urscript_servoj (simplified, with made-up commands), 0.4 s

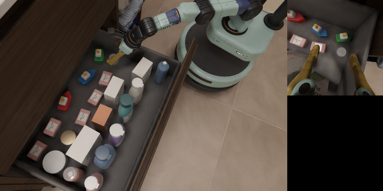R joints 36 72 30 -19 51 48, 449 -356 122, 23 -48 -85, -96 -27 -11, 85. Torso joints 181. Camera 848 -41 915, -36 -13 -93, -54 84 9
servoj([0.6345, 1.2554, 0.5295, -0.3290, 0.8822, 0.8437])
rq_move(38)
set_torso([0.181])

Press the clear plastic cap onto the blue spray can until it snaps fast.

servoj([0.6345, 1.2488, 0.5207, -0.3248, 0.8970, 0.8371])
set_torso([0.146])
